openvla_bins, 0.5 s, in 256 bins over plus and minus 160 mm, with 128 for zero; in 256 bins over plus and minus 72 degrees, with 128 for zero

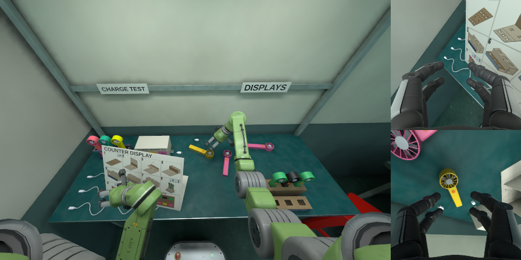R 105 93 829, -42 58 69, -63 36 -69, 56, tips 18 -36 146, 18 36 146, -18 36 146, -18 -36 146. L -344 259 540, -77 22 59, 60 -4 80, 45, tips 18 30 147, 18 -31 147, -18 -31 147, -18 31 147. Base. Camera 774, 0 -71 -70

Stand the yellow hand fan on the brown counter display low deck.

98 147 170 136 128 98 115 128 128 128 128 128 128 128 128 128 128 128 128 127 128 128 128 128 128 90 128 128 128 128 128 128 128 128 128 128 128 128 128 128 128
